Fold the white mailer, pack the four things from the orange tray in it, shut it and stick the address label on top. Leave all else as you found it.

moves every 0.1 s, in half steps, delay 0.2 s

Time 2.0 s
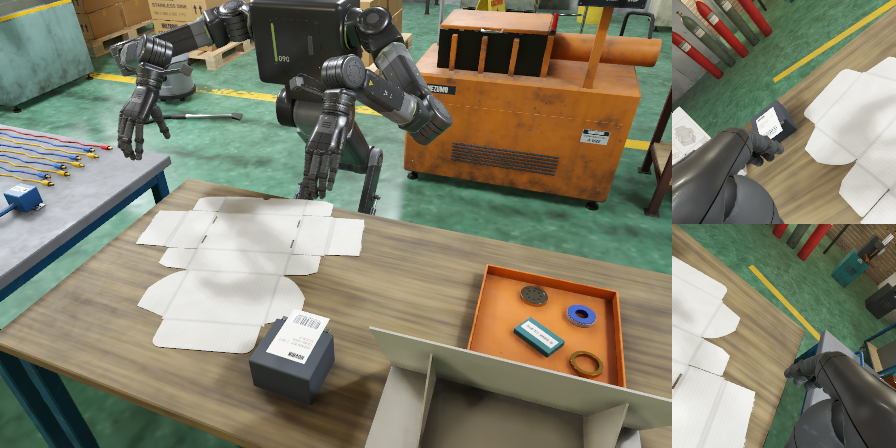C536 R381637528500600500464500407096t515488623i521606624m504606625r487607622l472604602e346608615 L488636480500600500536500593096t515512623i521394624m504394625r487393622l472396602e553631538

L487492501494508500500e505490496
L475486502489516500500e512478493
L465482505485522500500e516468491
L456480509481528501500e523462493
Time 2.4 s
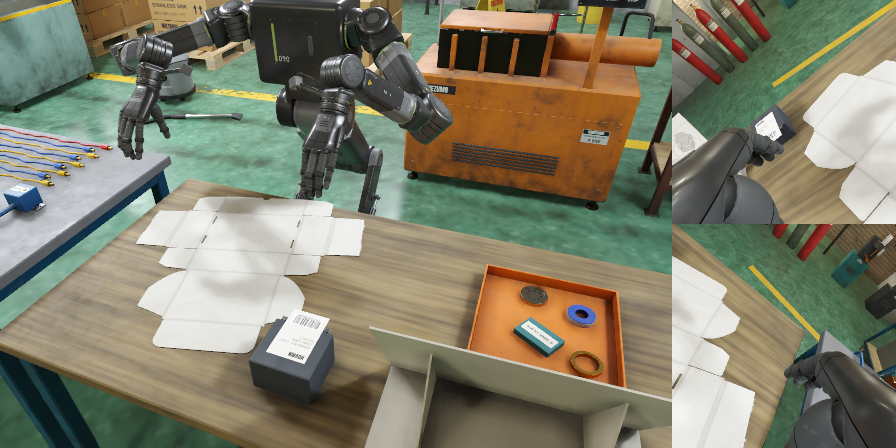C536 R381637528500600500464500407096t515488623i521606624m504606625r487607622l472604602e346608615 L485635480500600496542504591096t515512623i521394624m504394625r487393622l472396602e554628537

L452484515480534504500e527456493
L451490522483538505500e533452495
L454496530485540506500e534448499
L460502536486538508500e538446504
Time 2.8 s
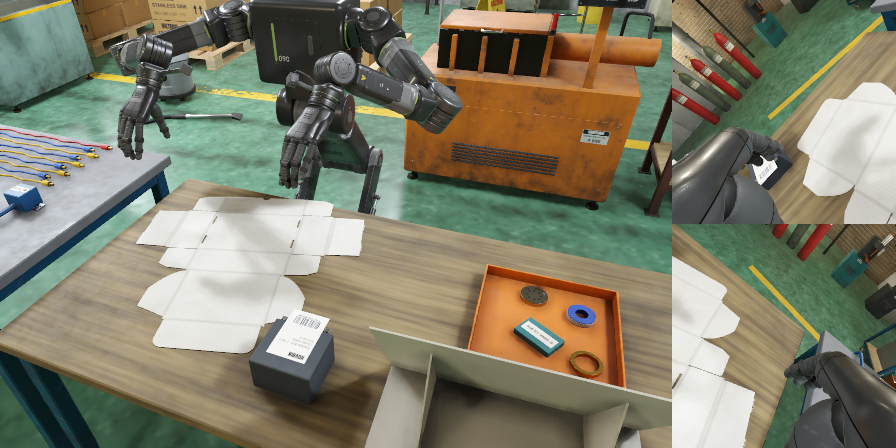C536 R381637528500600500464500407096t515488623i521606624m504606625r487607622l472604602e346608615 L475632482497598483562515577096t515512623i521394624m504394625r487393622l472396602e559620536

L470510538490534508500e542446507
L478516541494532511500e541450511
L489516541499528513500e541456516
L499516539502524514500e540460518
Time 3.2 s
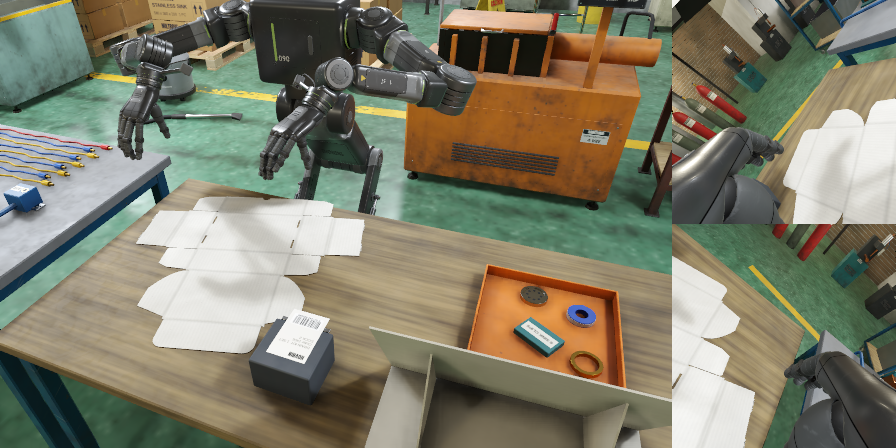C536 R381637528500600500464500407096t515488623i521606624m504606625r487607622l472604602e346608615 L468634489487596477578524557096t515512623i521394624m504394625r487393622l472396602e567608537

L504514535503518514500e535466518
L508510529503512514500e526476517
L507508523505508511500e523478514
L505506517504506509500e515482509
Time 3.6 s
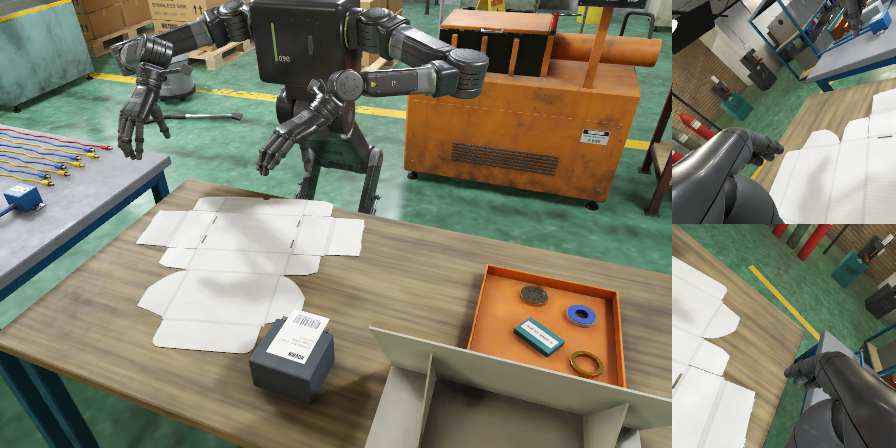C536 R381637528500600500464500407096t515488623i521606624m504606625r487607622l472604602e346608615 L467638496474595481583532547096t515512623i521394624m504394625r487393622l472396602e574601541

L504502509
L502498506
hold
hold
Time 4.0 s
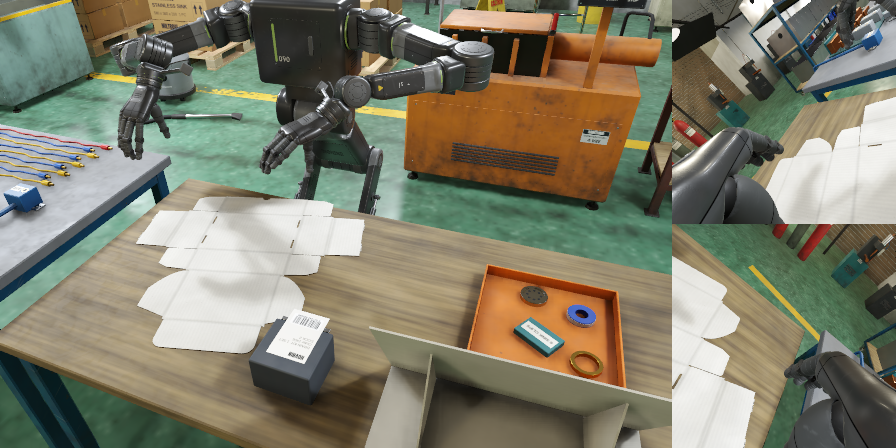C536 R381637528500600500464500407096t515488623i521606624m504606625r487607622l472604602e346608615 L468639498470594484582534545096t515512623i521394624m504394625r487393622l472396602e576599542

hold
hold
hold
L500496504
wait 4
R504498505500500496500
R510500504501502491500
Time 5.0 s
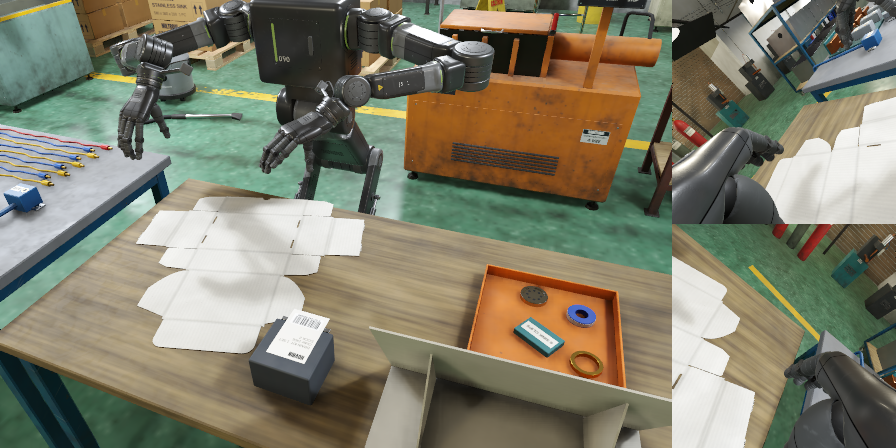C536 R381637528500600500464500407096t515488623i521606624m504606625r487607622l472604602e346608615 L468639498470594484582534545096t515512623i521394624m504394625r487393622l472396602e576599542

R517504506501504487500e498496505
R527506508501504480500e498494505
R532506511502506473500e497498508
R540506514503508464500e497500508
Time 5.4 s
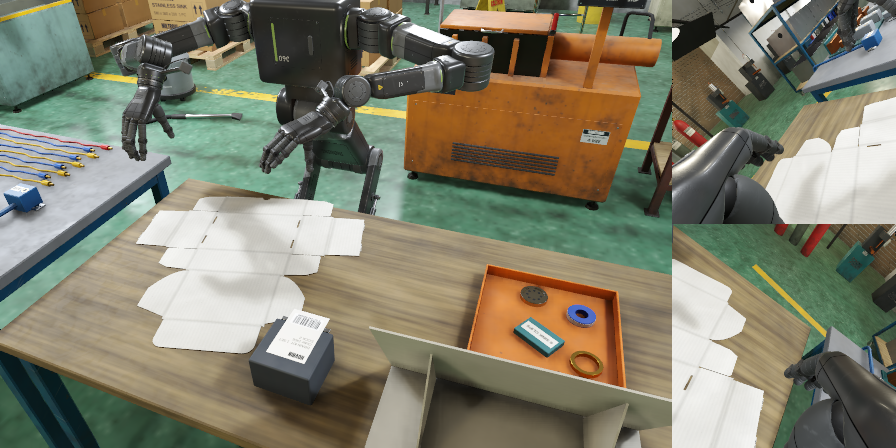C536 R385638529510600501462504408096t515488623i521606624m504606625r487607622l472604602e346608616 L468638498470594484582534545096t515512623i521394624m504394625r487393622l472396602e576599543

R547504513505512459500e496498510 L501496502
R552500518507514454500e496498510
R558496520509516449500e496498512
R563492522513520443500e495496513
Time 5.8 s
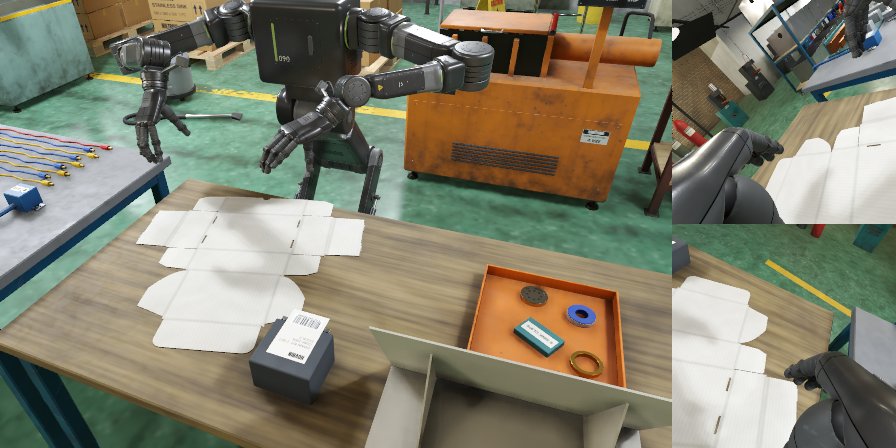C536 R395639532538593503458520411096t515488623i521606624m504606625r487607622l472604602e345608618 L468638498470594484582534545096t515512623i521394624m504394625r487393622l472396602e576599543

R566484523517524437500e495498515
R566476523522528433500e495500515
R564466524527532429500e494498517
R559458523533534426500e494498517
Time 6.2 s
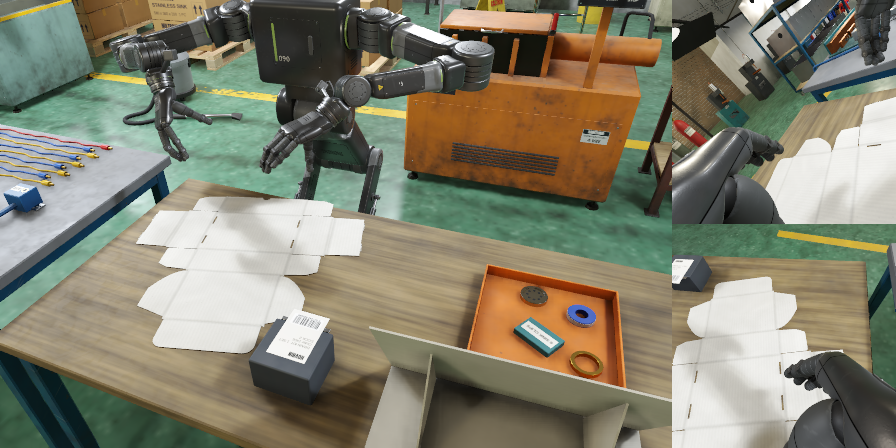C536 R410635537575566503459550424096t515488623i521606624m504606625r487607622l472604602e344607621 L468638498470594484582534545096t515512623i521394624m504394625r487393622l472396602e576599543

R553450519538536424500e493496520
R547442513545540419500e495496519
R533436508553542418500e494498522
R523434504559542416500e494498522
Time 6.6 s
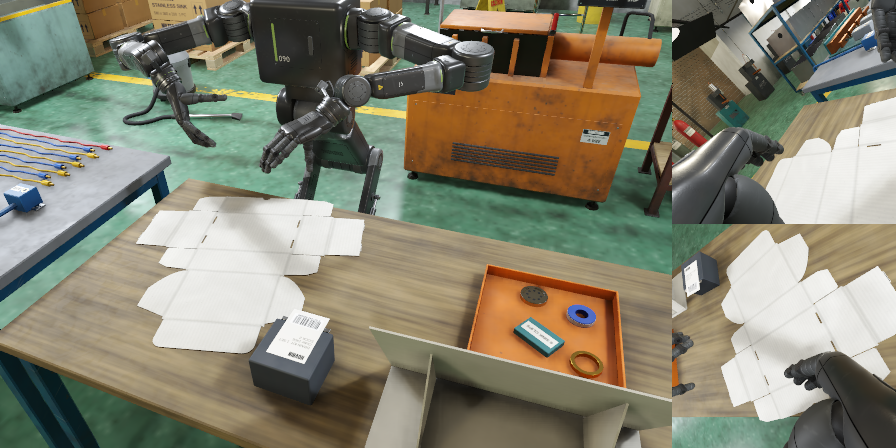C536 R423624540598518491480586452096t515488623i521606624m504606625r487607622l472604602e342607625 L468638498470594484582534545096t515512623i521394624m504394625r487393622l472396602e576599543

R509434496564542413500e496500521
R495436489569542414500e495496524
R485442484574542412500e495496524
R474450478574540412500e496496521
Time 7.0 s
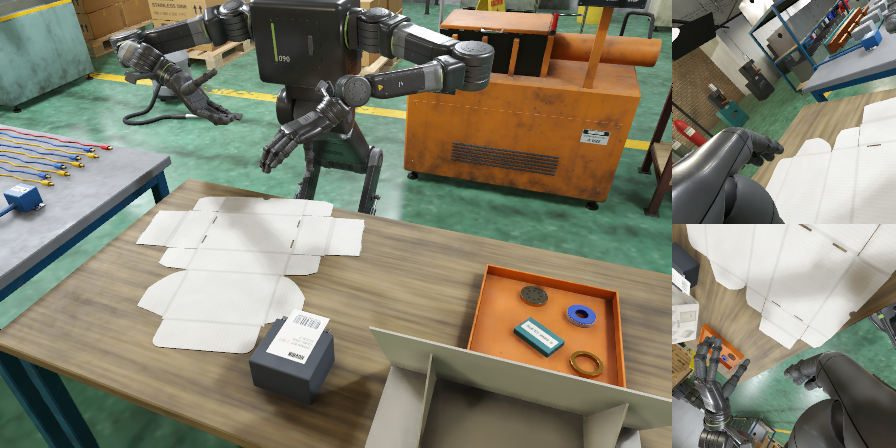C536 R425608538585471457531595496096t515488623i521606624m504606625r487607622l472604602e341606629 L468638498470594483582534545096t515512623i521394624m504394625r487393622l472396602e576599543

R463454468570538413500e498498516
R454458456566538417500e497494510
R448470452561540421500e500496504
R444486452562540423500e498494505
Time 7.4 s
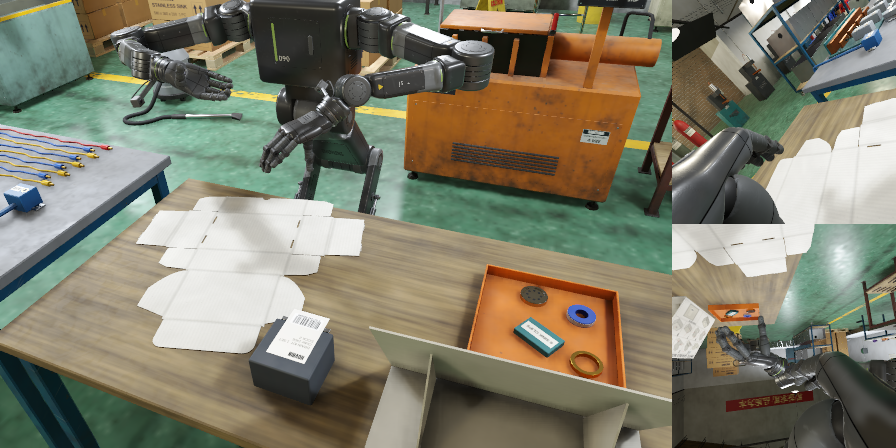C536 R416598529544463418583552521096t515488623i521606624m504606625r487607622l472604602e340605633 L468638498470594483582534545096t515512623i521394624m504394625r487393622l472396602e576599543

R439504456562540423500e498492505
R437520463563538427500
R441532472562536429500
R447544481561536432500
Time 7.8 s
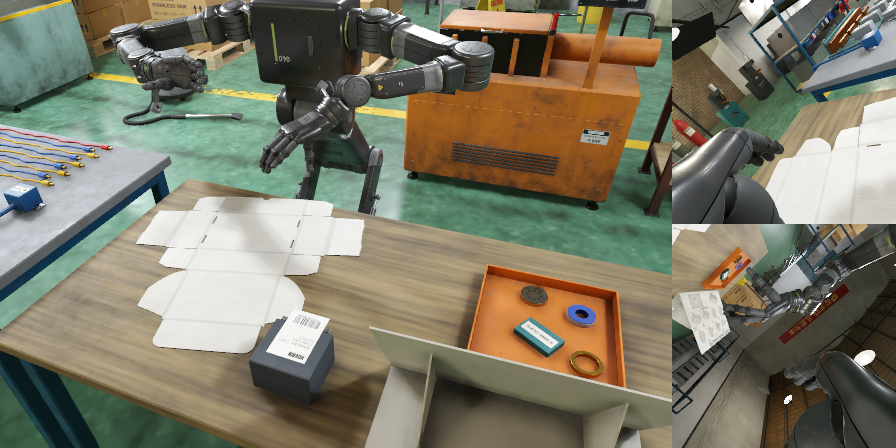C536 R402600518504495400600493504096t515488623i521606624m504606625r487607622l472604602e340603634 L468638498470594484582534545096t515512623i521394624m504394625r487393622l472396602e576599542

R454552488561534437500
R462556498560532441500e499490503
R471558508557530444500
R478560515552528448500
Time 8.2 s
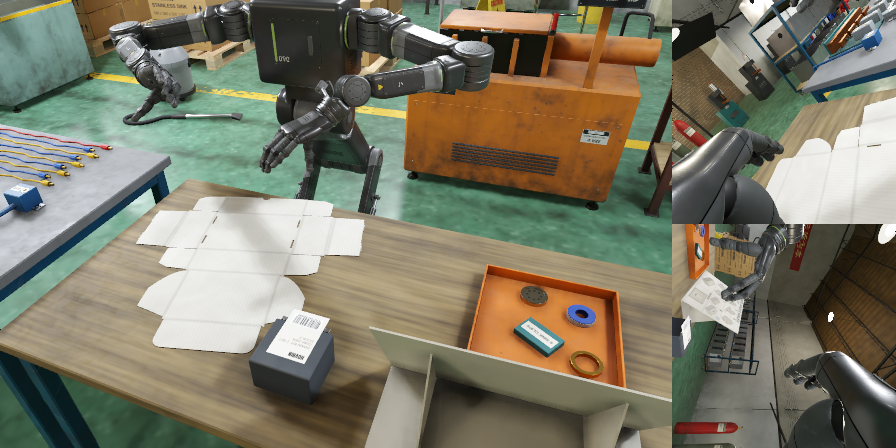C536 R391612515488542410583455468096t515488623i521606624m504606625r487607622l472604602e340601634 L468638498470594483582534545096t515512623i521394624m504394625r487393622l472396602e577599543

R482558520550526454500
R488554524548524459500
R494548528545520462500
R501540528538518467500
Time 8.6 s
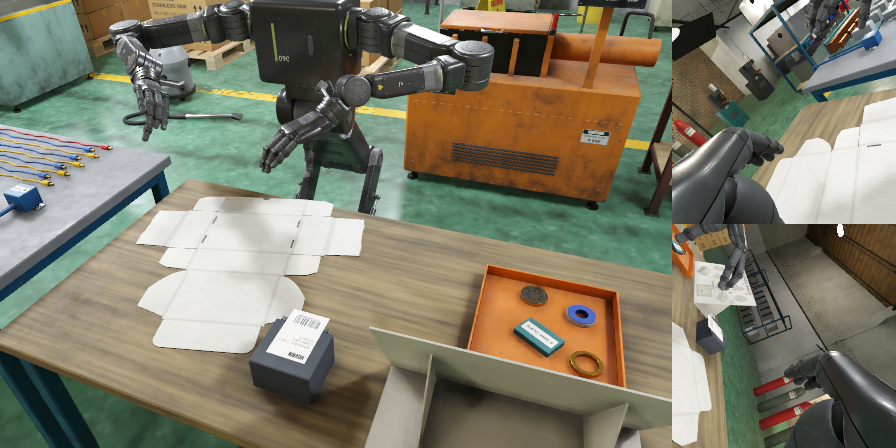C536 R387627520494576435557449435096t515488623i521606624m504606625r487607622l472604602e339601635 L468638498470594484582534545096t515512623i521394624m504394625r487393622l472396602e576599543

R502536527534516473500
R503530524530514477500
R503522523525512481500
R504516520520510485500
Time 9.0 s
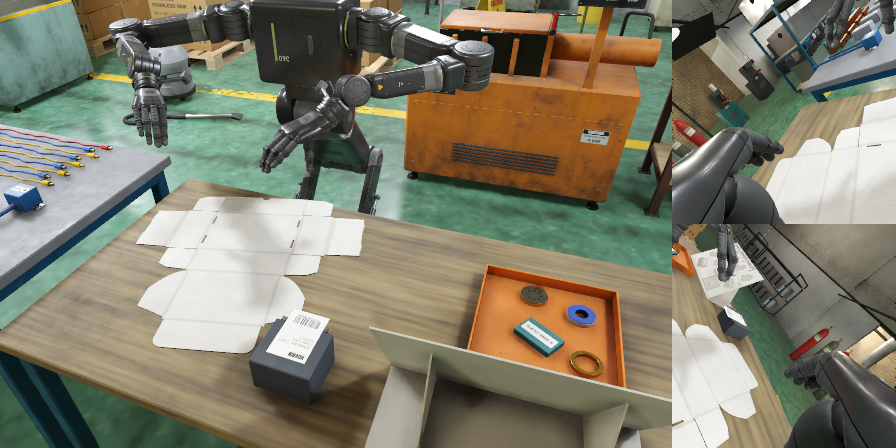C536 R388636526505590457538459417096t515488623i521606624m504606625r487607622l472604602e339600635 L468638498470594484582534545096t515512623i521394624m504394625r487393622l472396602e576599543

R504510516513506490500
R504504509508502493500
R502500504
hold
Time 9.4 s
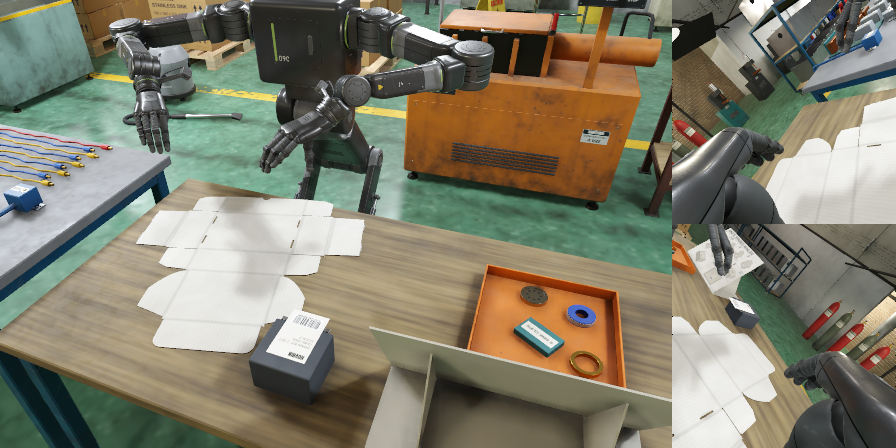C536 R389639529511594467530465411096t515488623i521606624m504606625r487607622l472604602e339600636 L468638498470594484582534545096t515512623i521394624m504394625r487393622l472396602e576599542

hold
hold
R501498502
hold
R502496504
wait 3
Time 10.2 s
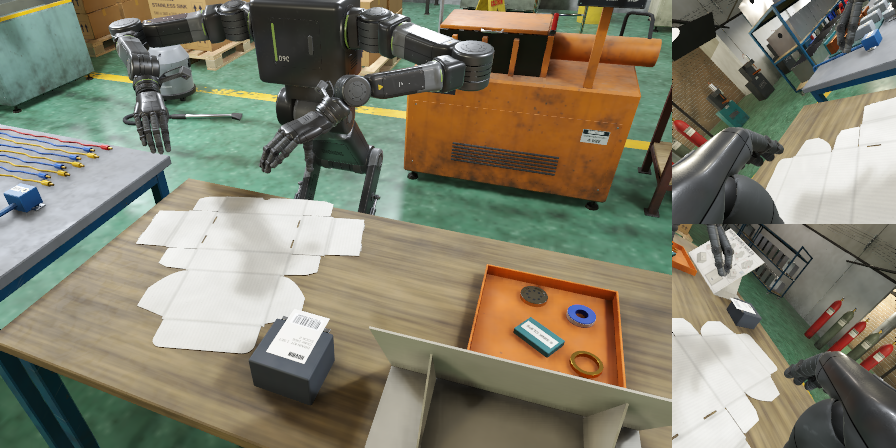C536 R389638530511594467530465411096t515488623i521606624m504606625r487607622l472604602e339600636 L468638498470594484582534545096t515512623i521394624m504394625r487393622l472396602e576599543

B501498503
B503492515
B506482532
B509473549
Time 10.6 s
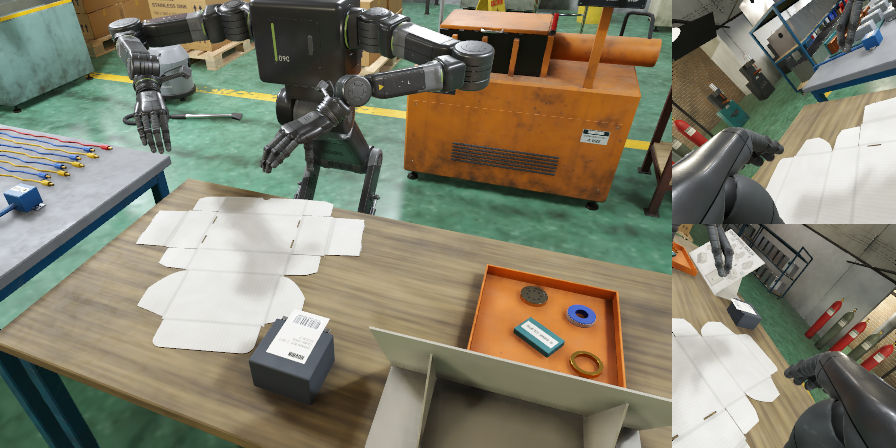C536 R390638528512594468532466412096t515488623i521606624m504606625r487607622l472604602e338600634 L469638498470594483582534546096t515512623i521394624m504394625r487393622l472396602e576599544

B512468558
B513467560
B511469556
B509476545
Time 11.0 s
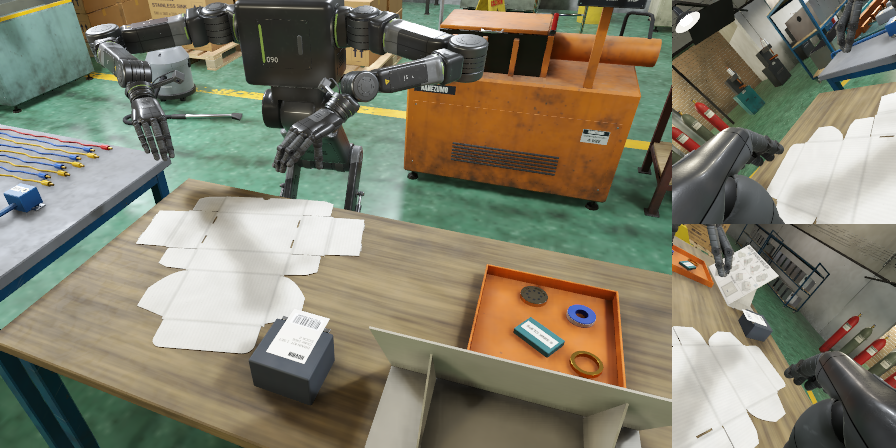C536 R392638516517594470545465418096t515488623i521606624m504606625r487607622l472604602e325600612 L476638499474594478573534559096t515512623i521394624m504394625r487393622l472396602e575599562

R507496501501502502500 B505486527
hold
hold
hold
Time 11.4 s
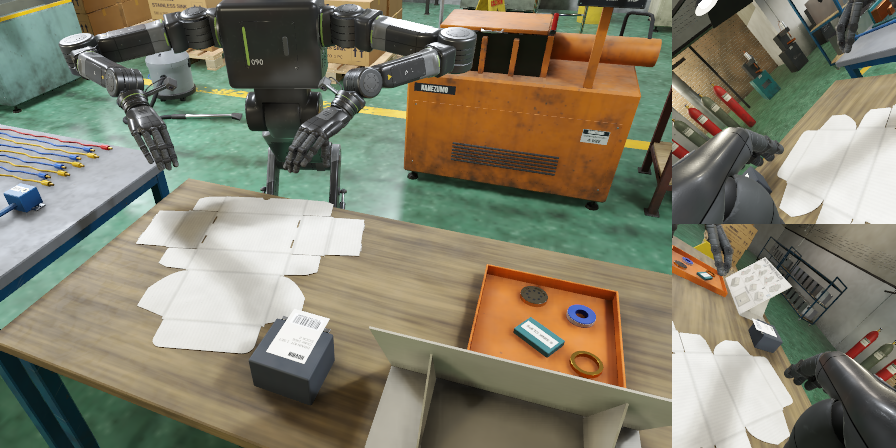C536 R396639509519594472552466422096t515488623i521606624m504606625r487607622l472604602e320600598 L481638500476594476567534566096t515512623i521394624m504394625r487393622l472396602e574599572

hold
R494502500
hold
hold
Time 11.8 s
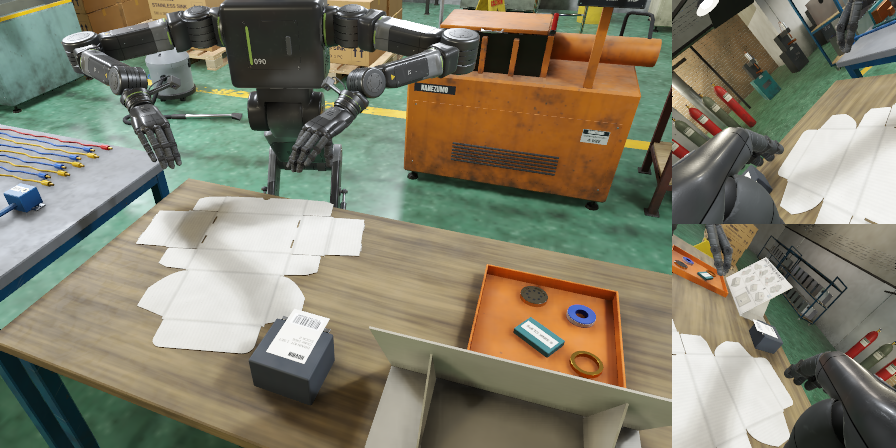C536 R397638509519594472552466422096t515488623i521606624m504606625r487607622l472604602e321600599 L481638500476594476568534565096t515512623i521394624m504394625r487393622l472396602e574599571

hold
hold
Ri499500500m500496500
Ri498500500m500476497r500484501l500495502
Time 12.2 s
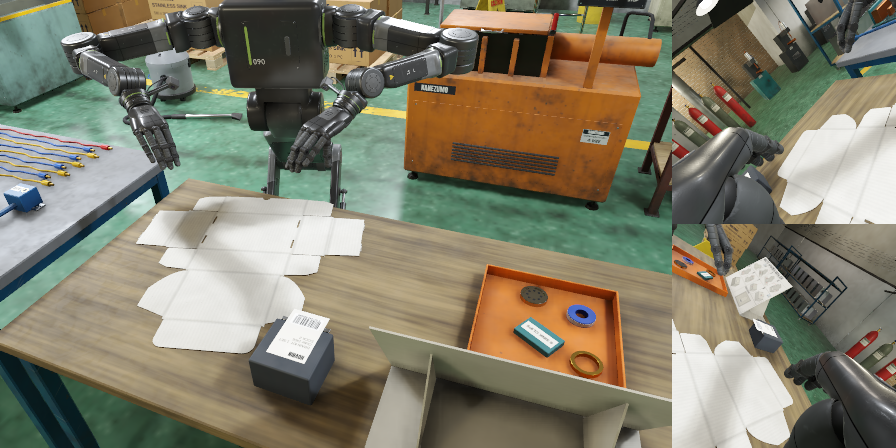C536 R396639509519594472552466422096t515488623i521606624m504606625r487607622l472604602e320600599 L481638500476594476568534565096t515512623i521394624m504394625r487393622l472396602e574599571

Ri496500500m501450480r500456492l502471507
Ri495500500m502446456r502438465l506442491
Rm502467457r503454448l507442463
Rm501489475l505469455
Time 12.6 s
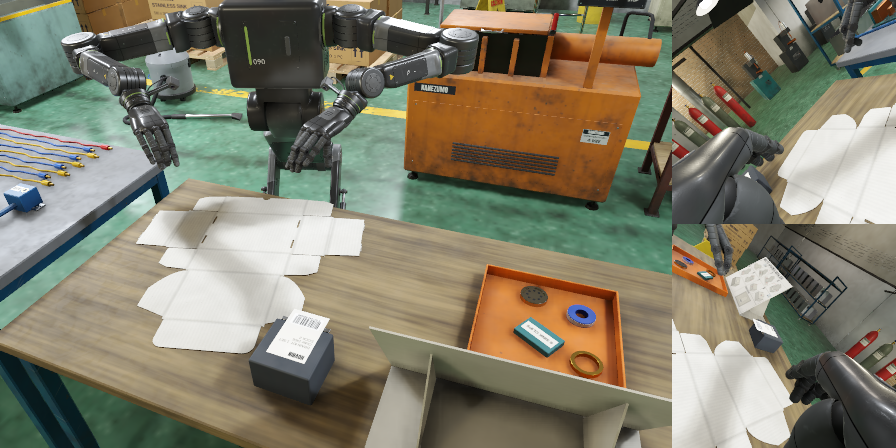C536 R396639509519594472552466422077t515488623i517606624m505555603r488559611l474570608e320600599 L481638500476594476568534565096t515512623i521394624m504394625r487393622l472396602e574599571

Rm500498493l501494468
Rm500499495
R502500504t500501501i500498501r500500496l500500495 L499500503
R513510527506502504500t500507501i500493501l500500498 L484514502502510495500
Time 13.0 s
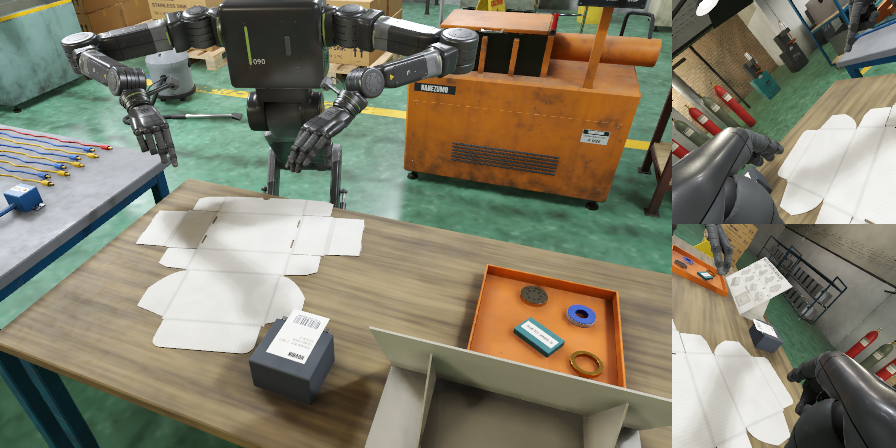C536 R396639509519594472552466422071t515488623i515604624m506544577r490540570l479539561e320600599 L481638500476594476568534565096t515512623i521394624m504394625r487393622l472396602e574599571

R529526560515504509500t500511501i500488501 L466530501504524490500
R536536578520506511500t500514501i500488497 L454540499505530487500
R539538581520506511500i500489492 L452544500505532487500
R541538580520506511500i500489484 L451546503505532487500
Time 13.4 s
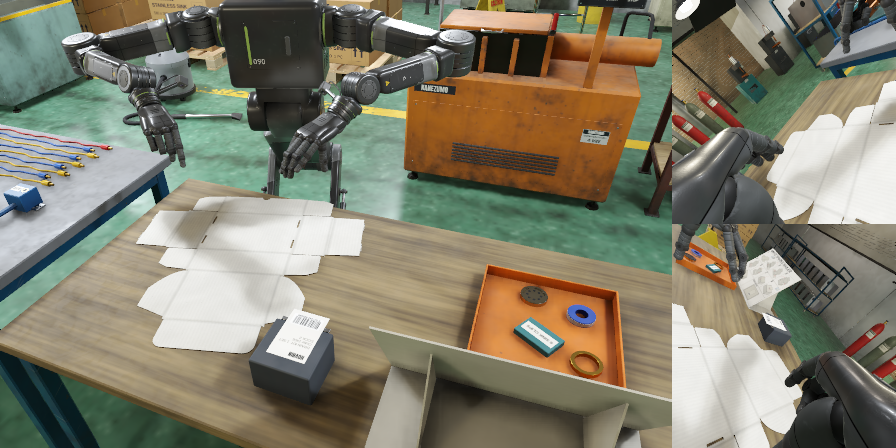C536 R401644520513597479552476418054t515498626i515591625m506544574r490540567l479539559e320601599 L475644500479596482578528556096t515512623i521394624m504394625r487393622l472396602e569600565

R539540581520506511500t500501497i500496492 L451544503505532485500
R537548576520506511500t500505493i500497493e513514473 L453544502505532485500
R534558568517506510500t500510485i500499496e518520469 L453544502505532487500
R526572552514504507500t501513492i500495499r500501499 L453544502505532487500
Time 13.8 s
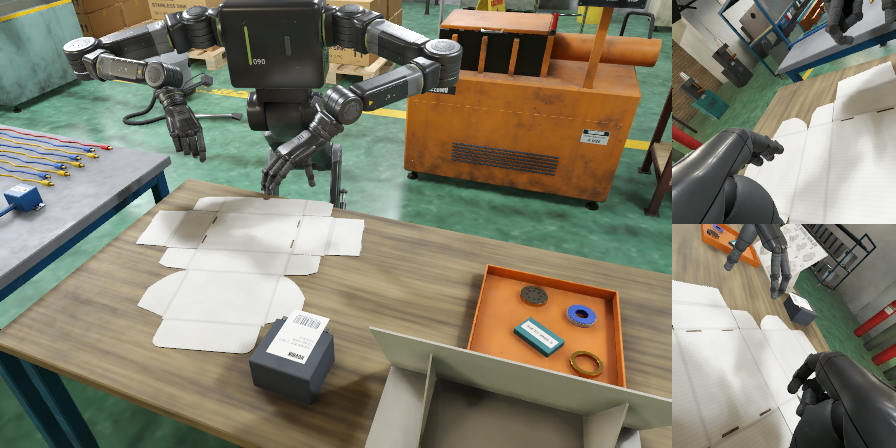C536 R409655538503600494549493413039t516508621i515580611m506544574r490540567l479539559e322604595 L464655500486599492593516534096t515512623i521394624m504394625r487393622l472396602e559603555

R517582536509502505500t499498501i500500499 L451544503505532487500
R508560520506500504500t499498499 L451554503505532485500
R503522507503500501500t499502497i500498499 L453566502503530486500e427526469
R501502502t500513495i501490498m500500497r500500498l500501498 L465580504503524490500e435534479
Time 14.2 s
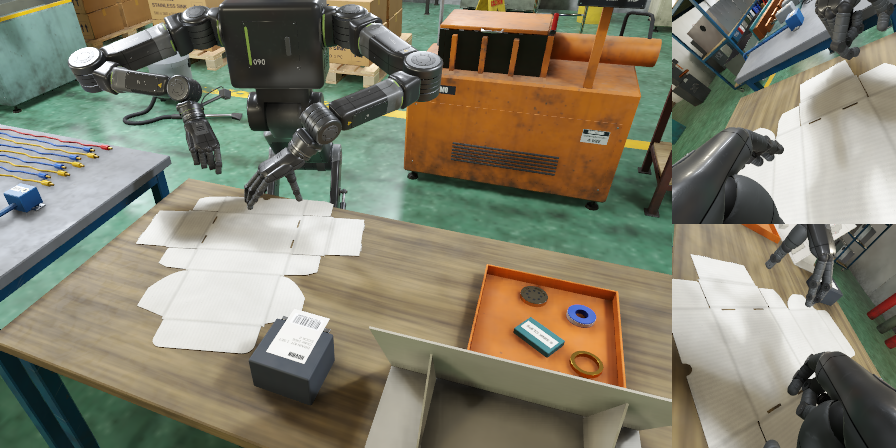C536 R412668545500600500547500412035t515511616i516579609m506544574r490541566l479539559e325611592 L455665501494600498599506515096t515512623i521394624m504394625r487393622l472396602e545608547

Rt500501495i500501500m500499500r500499500l501500500 L479588502502514495500e451542492
Rt500496498m500500501r500500501 L493564503501506497500
Rt500495497l500500501 L499526503
hold
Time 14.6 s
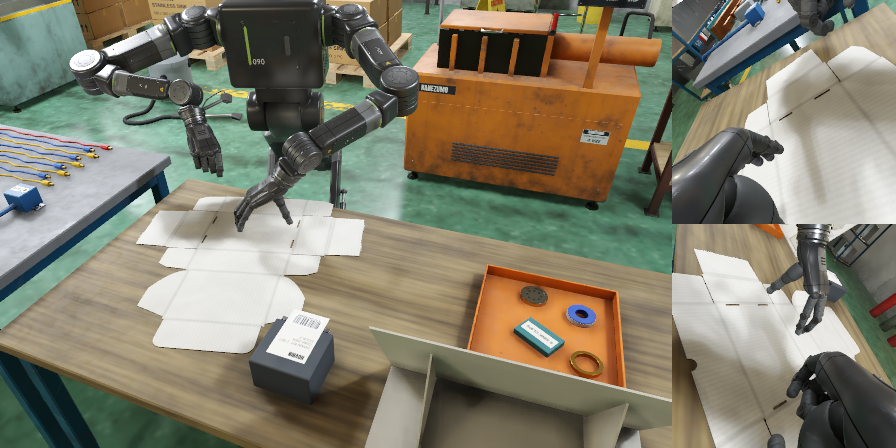C536 R412668545500600500547500412029t515516610i516577609m506543574r490540566l479539559e326611592 L450682501500600501600500502096t515512623i521394624m504394625r487393622l472396602e534616544

hold
hold
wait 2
R502498499 L502496499
hold
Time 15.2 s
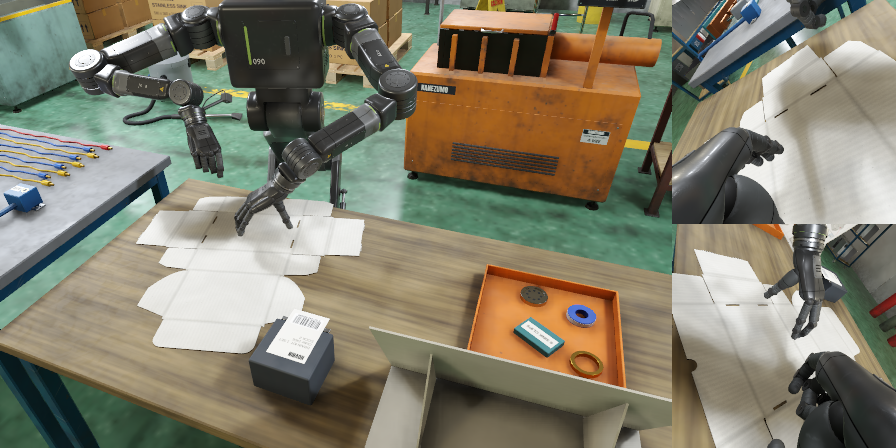C536 R412668545500600500547500412032t515515608i516579609m506544574r490540566l478539559e326611592 L450682501499600500600501502096t515512623i521394624m504394625r487393622l472396602e534616544

hold
hold
L501508502
L501518502
L501528502
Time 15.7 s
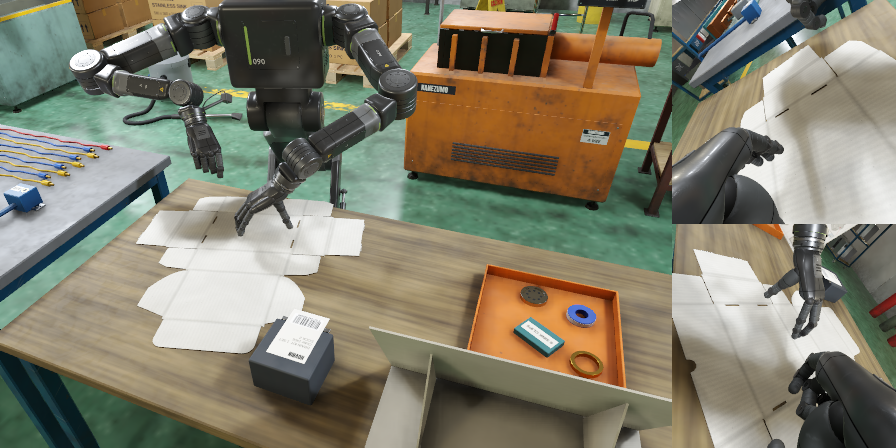C536 R412668545500600500547500412032t515515608i516579609m506544574r490540566l478539559e326611592 L450682501499600500600501502096t515512623i521394624m504394625r487393622l472396602e534616544

L503528501
L503528501
L503526501
L501522502
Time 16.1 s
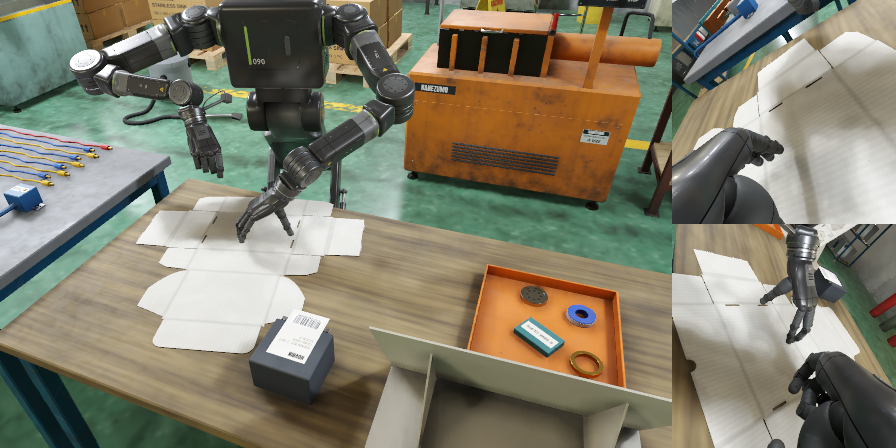C536 R412668545500600500547500412032t515515608i516579609m506544574r490540566l478539559e326611592 L450689501499600500600501503096t515512623i521394624m504394625r487393622l472396602e532620545

L501516502
L502514504
hold
hold
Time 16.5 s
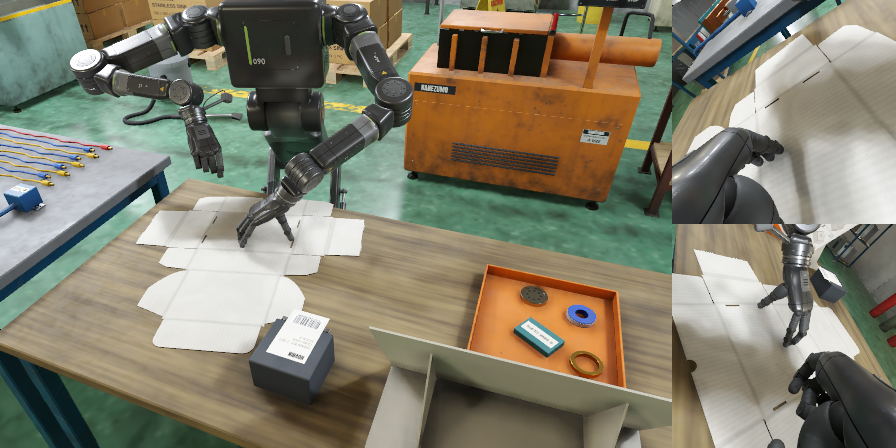C536 R412668545500600500547500412032t515515608i516579609m506544574r490540566l478539559e326611592 L450691500498600500600502503096t515513623i521394624m504395625r487393622l472396602e532622546

L503514501m499498501
R504502500 L503518501
R526518505497502499500 L503520503
R546536507495502498500 L503524503
R559546508492502497500 L503526503t500498501m499497501
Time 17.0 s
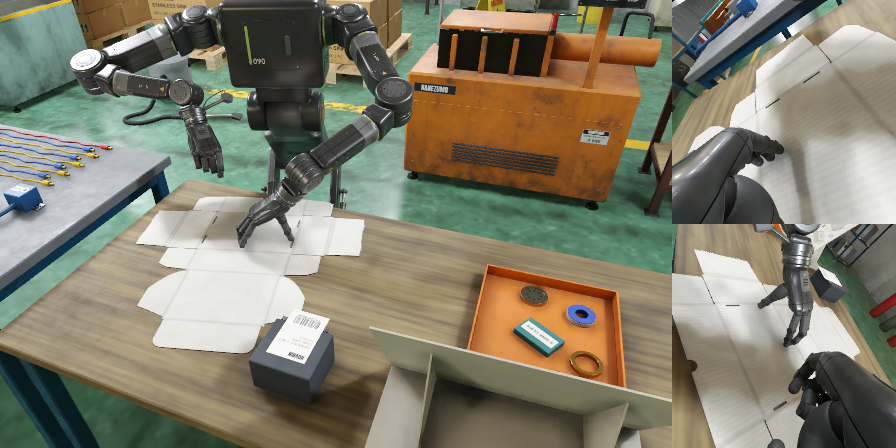C536 R413669545500600500547500412032t515515608i516579609m506544574r490540566l478539559e327613591 L450691500497600499600503503096t515513623i521394624m505395625r487393622l472396602e532622546

R559548506492502497500 L503530503m498496501
R559550506491502495500 L503532503
R559550506491504495500e546558479 L503536503t500497501
R557548507492504497500 Lm497495501
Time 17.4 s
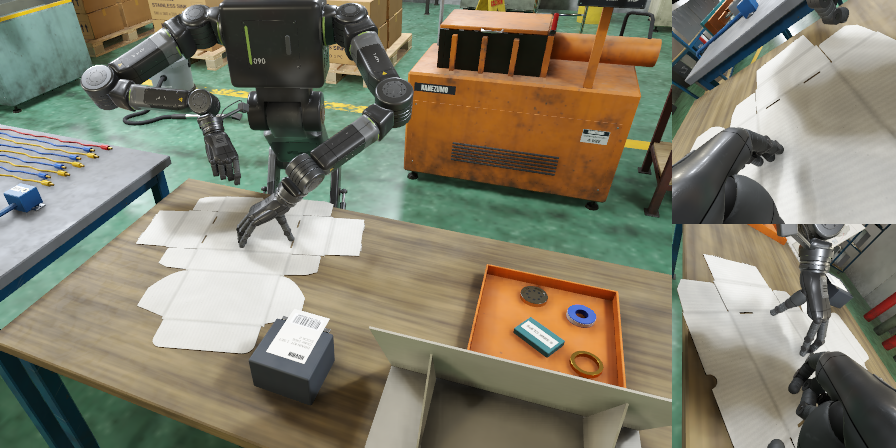C536 R427680548503600494546493411032t515515608i516579609m506544574r490540566l478539559e336626585 L450691500496600499600504503096t515514622i521394624m505396625r487393622l472396602e532622546

R554548506494502496500 Lt500496501m497494501
R533546502 L504536505t500495502
R511544500497500499500 L505536507m497493501
R498534496 L506536509t500494502
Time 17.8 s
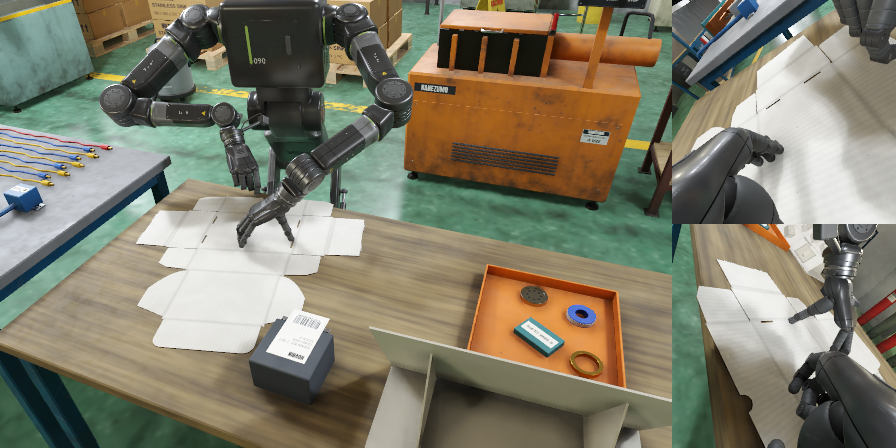C536 R437689549505599490544488411032t515515608i516579609m506544574r490540566l478539559e345637583 L450691500496600499600504502096t515515622i521394624m505396625r487393622l472396602e532623546

R498522494500500500500 L504536509t500494502m497493501
R497512493 L504536509m497493501
R497508486t501499501 Lt501494502m497492501
R493508473 Lt502495502m498492500
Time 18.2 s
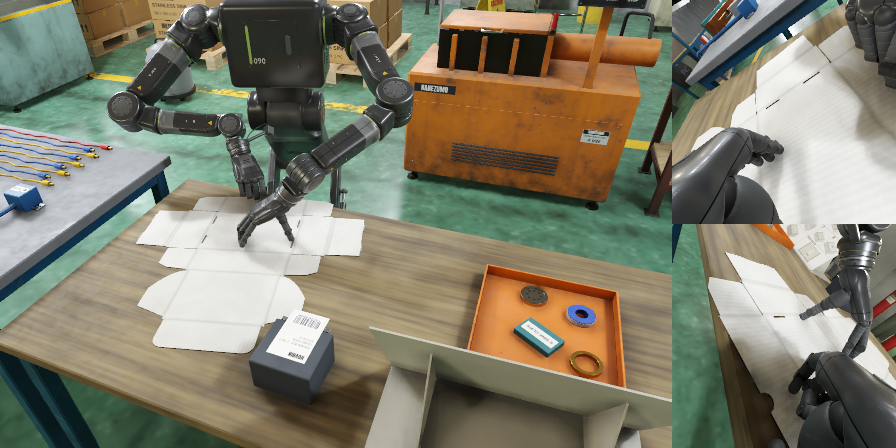C536 R438694549505599489544488411031t515515607i516579609m506544574r490540566l478539559e346639584 L450691501496600498600504503096t514513623i521394624m503395625r487393622l472396602e532623546

R491508463e500490489 Lt503495502
R492508471 Lm499493500
R492508481 Lt504495502m500493500
R494502485t497502501
